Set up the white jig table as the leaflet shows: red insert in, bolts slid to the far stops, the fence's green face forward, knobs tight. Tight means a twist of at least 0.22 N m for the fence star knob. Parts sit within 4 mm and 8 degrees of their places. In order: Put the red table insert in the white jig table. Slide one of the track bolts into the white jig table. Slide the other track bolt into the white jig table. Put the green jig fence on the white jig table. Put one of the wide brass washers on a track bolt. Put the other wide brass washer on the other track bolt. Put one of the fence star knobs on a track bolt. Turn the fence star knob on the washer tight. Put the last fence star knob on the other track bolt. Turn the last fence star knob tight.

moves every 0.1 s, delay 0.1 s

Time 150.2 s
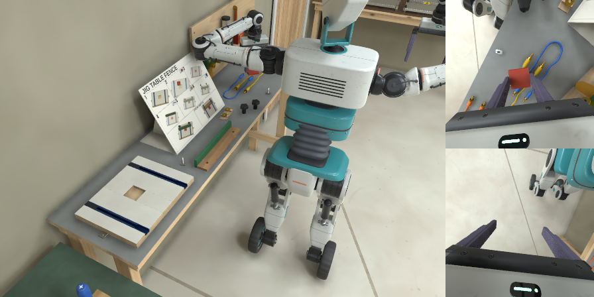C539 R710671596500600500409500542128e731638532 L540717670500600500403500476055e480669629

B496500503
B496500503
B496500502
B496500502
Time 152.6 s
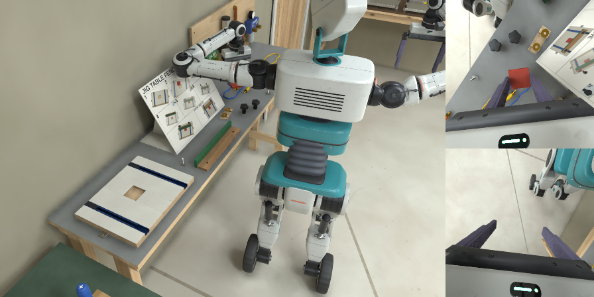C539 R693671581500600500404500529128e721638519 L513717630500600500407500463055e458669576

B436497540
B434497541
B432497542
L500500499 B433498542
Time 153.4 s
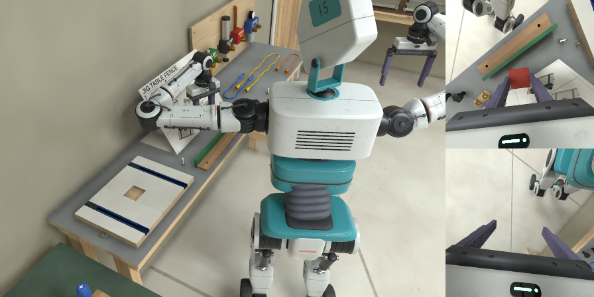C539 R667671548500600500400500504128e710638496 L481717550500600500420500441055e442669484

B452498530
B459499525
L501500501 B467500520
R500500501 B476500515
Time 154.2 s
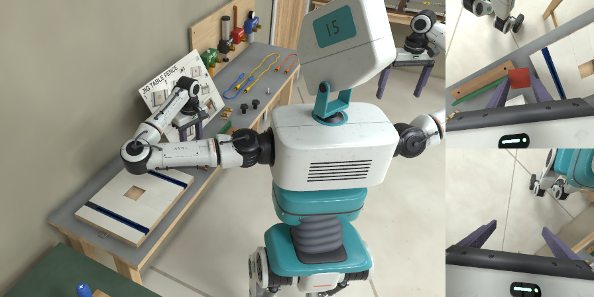C539 R659671531500600500400500493128e707638486 L474717513500600500427500432055e441669448

hold
hold
L489500492500498500500
L477500483500496500500
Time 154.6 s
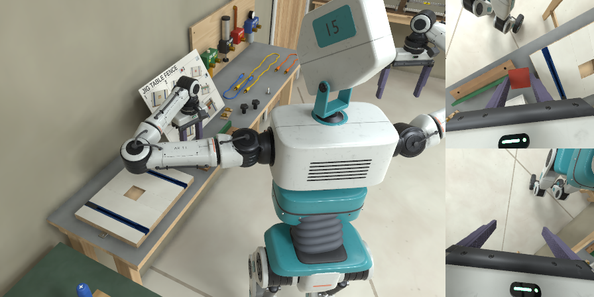C539 R659671531500600500400500493128e707638486 L473717513500600500427500432055e442669446

L467500475500494500500
L460500470500492500500
L457500468500491500500e513504458
L456500468499492501500e514491460
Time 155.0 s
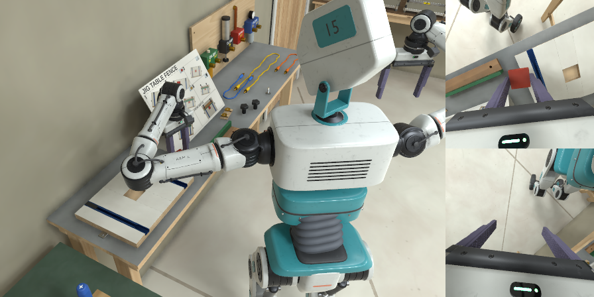C539 R659671531500600500400500493128e707639486 L458717501501600500435501424055e446673428

L456499468499492501500e516483462
Re501498500 L456499468500492501500e518478466
L455500468500492501500e518474470
L457502469500492501500e515478479
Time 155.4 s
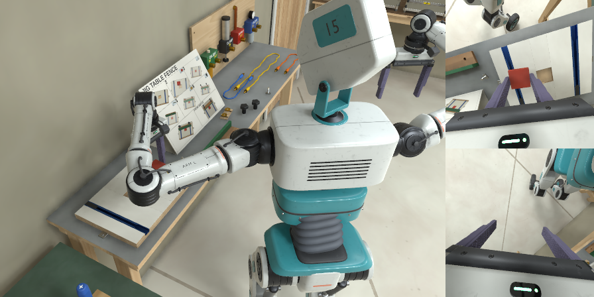C539 R659671531500600500400500493128e707638486 L438717486501600500445500417055e454664413

L464514475500493501500
L473529481500495501500
L486533490500497501500
L496528497
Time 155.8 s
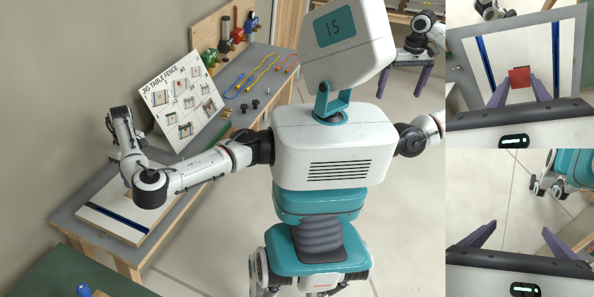C539 R659671531500600500400500493128e707638486 L424726475501600500453500412055e457662408

L500516500
hold
hold
L501500501
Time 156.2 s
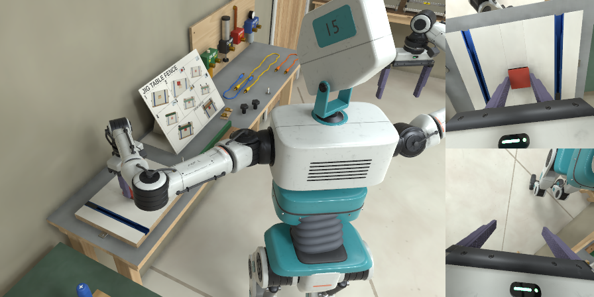C539 R659671531500600500400500493128e707638486 L424732475500600500453500412055e458662408

hold
L500502502503500501500
L500503503505500501500
L500503501504500501500
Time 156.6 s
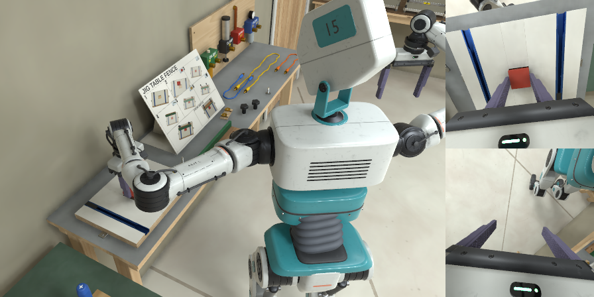C539 R659671531500600500400500493128e707638486 L424732476499600504453503412055e459663407

L500503499
L501503498
L501502498498500499500
L500502499497500499500
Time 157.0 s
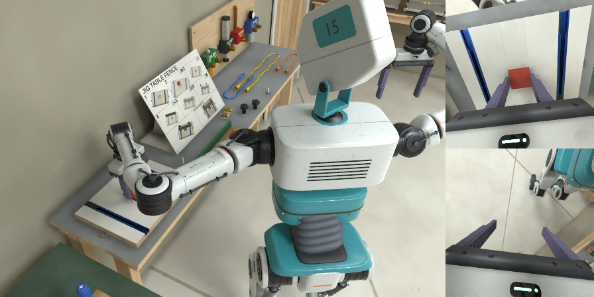C539 R659671531500600500400500493128e707638486 L424734475499600505453503412055e459663406

L500503500496500499500
L500504501497500499500
L500504501498500499500
hold
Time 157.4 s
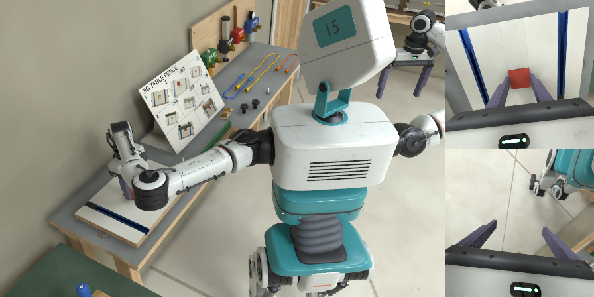C539 R659671531500600500400500493128e707638486 L424735476500600500453500412055e457662409

hold
hold
hold
L500501500500500500512
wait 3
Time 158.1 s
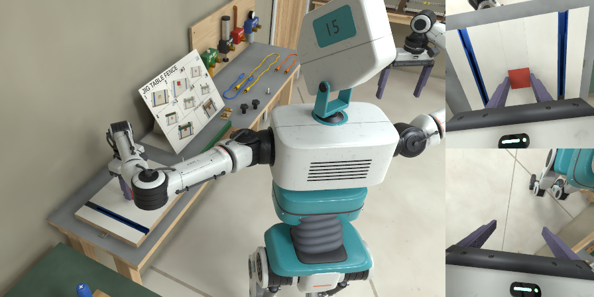C539 R659671531500600500400500493128e707638486 L424735476500600500453500412067e457662409

hold
hold
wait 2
L500487500e500502500
L501473502500500500475e500500500
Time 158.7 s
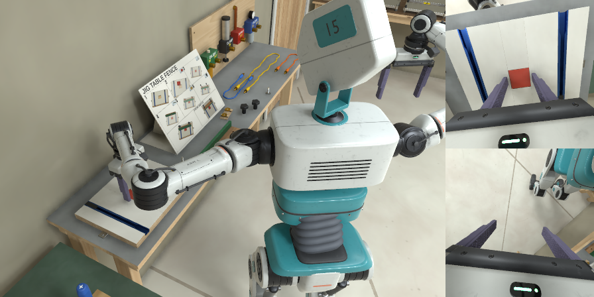C539 R659671531500600500400500493128e707638486 L424735476500600500453500412067e457662409

L508465507500499500500e499498501
L517465514500498500500
L527478523500496500500
L536493531500495500500
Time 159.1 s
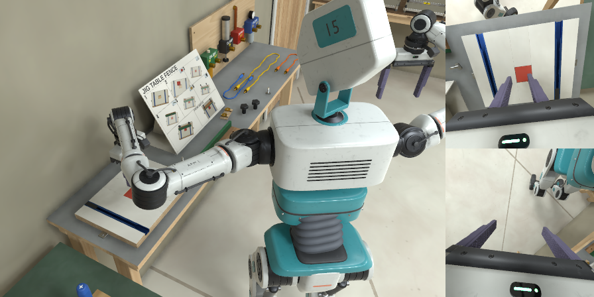C539 R659671531500600500400500493128e707638486 L429720480500600500455500411042e455661411

L540499534500495500500
L540500534500495499500
L539501533500495499500e484504531
L539501534500495499500e483508537
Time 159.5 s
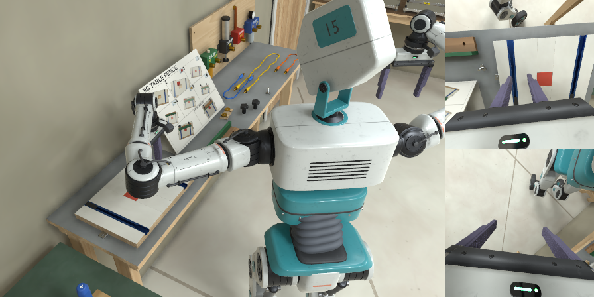C539 R659671531500600500400500493128e707638486 L446719495499600500462500407042e449661423

L540500534500495499500
L540500534500495500500
L540500533501495500500
L539500534501495499500
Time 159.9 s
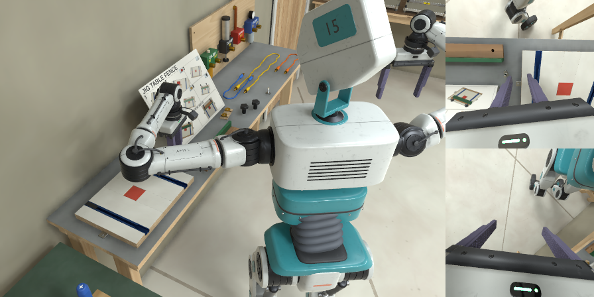C539 R659671531500600500400500493128e708638486 L464719511499600499470499405042e442664443

L539500533500495499500
L539500533500495499500
L540501534501495500500
L540500534501495500500
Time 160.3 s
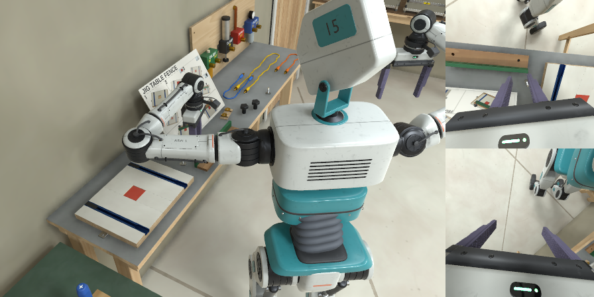C539 R659671531500600500400500493128e708638486 L481719526500600499477499403042e442669468

L539500534501495499500
L539500533500495499500
L539500533500495500500
L540500534501495500500
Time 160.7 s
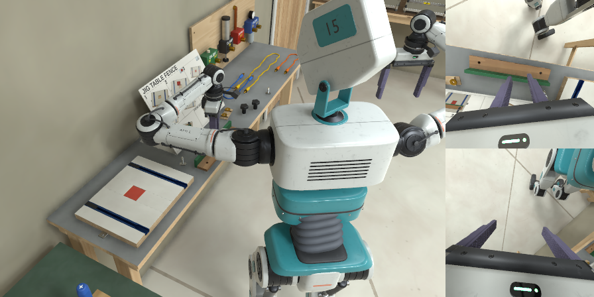C539 R659671531500600500400500493128e708638486 L499719541500600499485499401042e450672493

L540500534501495500500e527493542
L539500533501495500500e530488539
L539499534501495500500e532492536
L539500534501495499500
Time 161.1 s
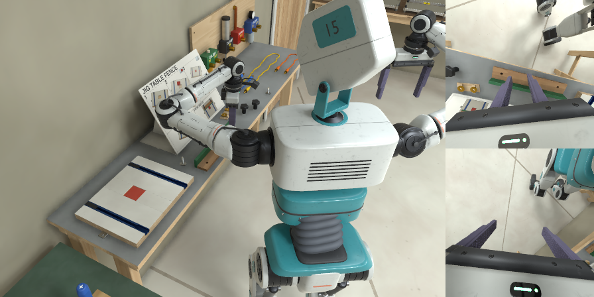C539 R659671531500600500400500493128e707638486 L517719556499600499493499400042e464669511

L539501533501495499500
L537500532501495500500
L530500526501496500500
L521500519
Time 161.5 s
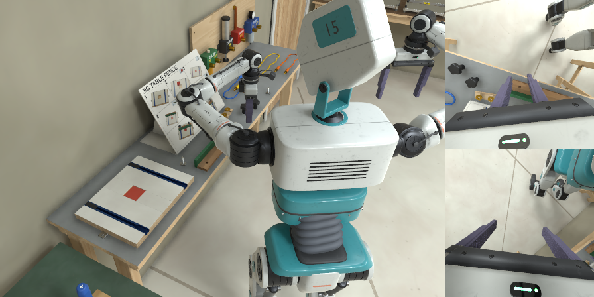C539 R659671531500600500400500493128e707638486 L533719571499600499501499400042e481668524

L510500510502499499500
hold
hold
L499500500500500500500
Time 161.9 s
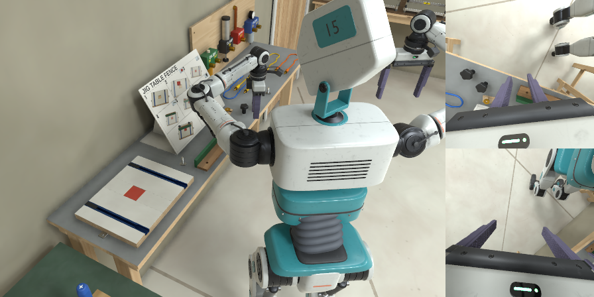C539 R659671531500600500400500493128e707638486 L537719574500600500503500400042e483668525

L500500500
B503500499
B511500496
B522500493
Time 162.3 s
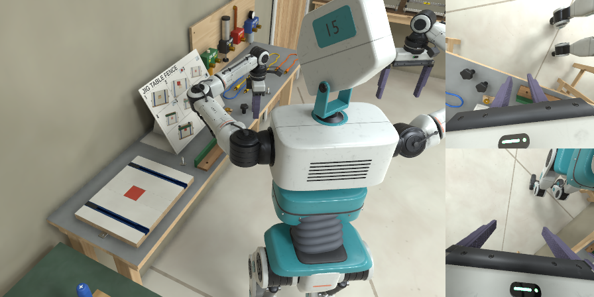C539 R659671532500600500400500493128e707638487 L538719575500600500502500400042e483668528

B534500489
B544499486
B551499483
B557499481
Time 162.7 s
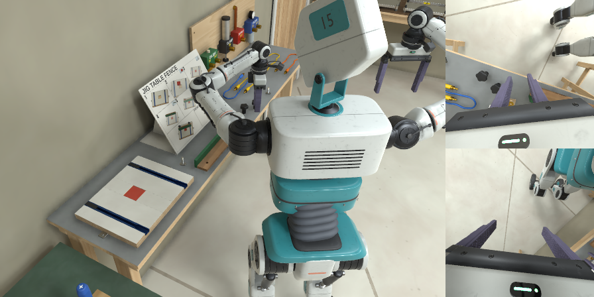C539 R661671545500600500400500497128e708638500 L541719593500600500499500400042e486668550

B561499480
B563499479
L501500501 B563499479
B561499480
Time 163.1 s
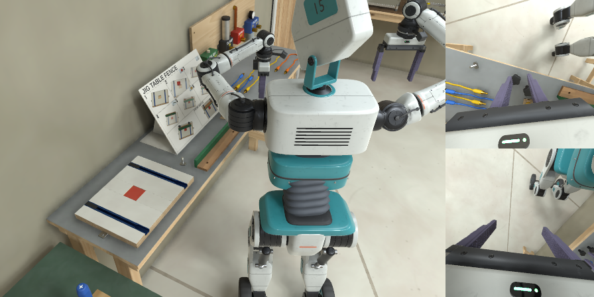C539 R666671568500600500400500503128e710638520 L550719623500600500492500400042e492668584

L500500500 B556499482
B549499483
B541499486
B532499489
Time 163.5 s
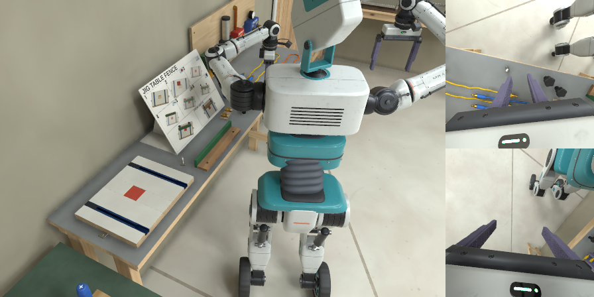C539 R671671587500600500400500509128e713638535 L559719649500600500487500401042e498668611

B522500493
B510500497
hold
hold
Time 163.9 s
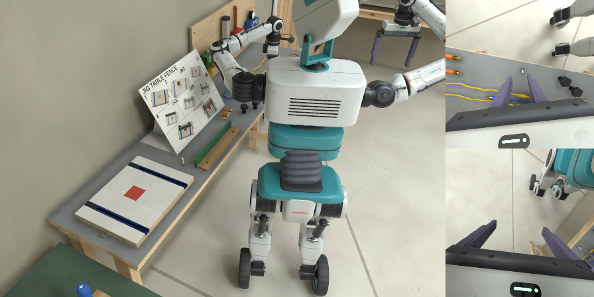C539 R674671593500600500401500510128e713638540 L562720657500600500485500401042e500668618

hold
hold
hold
hold
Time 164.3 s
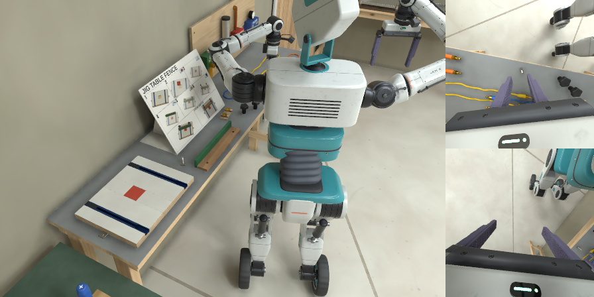C539 R673671593500600500401500510128e713638539 L562719657500600500485500401042e500668617

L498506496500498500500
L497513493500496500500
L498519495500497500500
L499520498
